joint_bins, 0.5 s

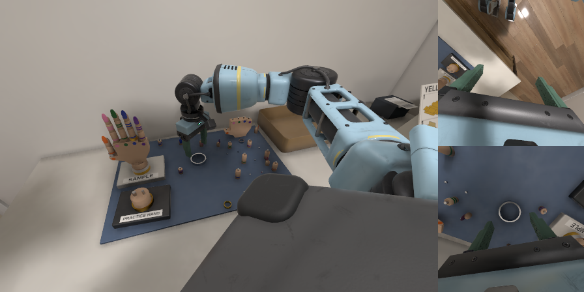R joints 122 61 -97 92 -89 86 -153, 533 -400 78, -1 0 -100, -6 100 0, 75. L joints 142 40 -62 119 130 -115 93, 322 173 366, 0 0 -100, 0 100 0, 110. Torso joints 376. Base. Head -52 40. Camera 177 -68 488, 47 -61 -64, -79 -61 0

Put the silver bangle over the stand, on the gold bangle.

120 128 127 126 124 119 126 174 128 128 128 128 128 128 128 255 128 128 128 128 128 128
